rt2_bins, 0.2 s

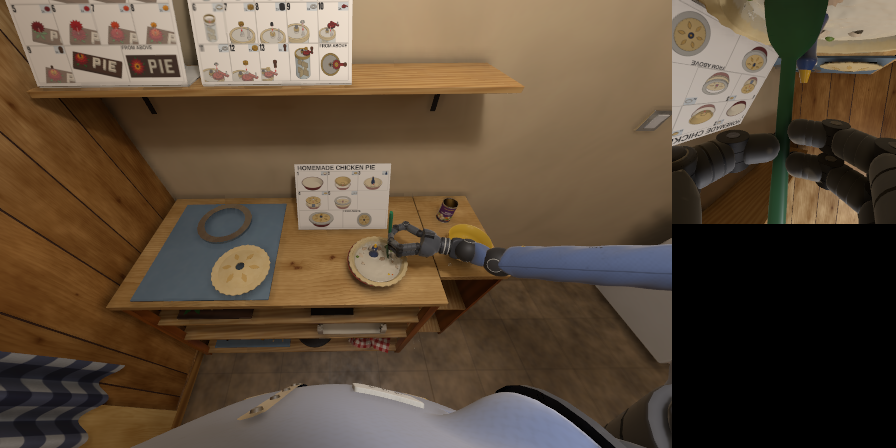R 667 -206 161, 35 93 -12, -94 35 0, 5, tips 0 -15 159, 15 12 161, -15 13 160. Base. Head 0 49. Camera 133 -10 836, 66 0 -75, 0 -100 -1

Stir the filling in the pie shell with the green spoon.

0 143 147 128 128 128 128 255 128 128 128 128 128 128 128 128 128 128 128 128 128 128
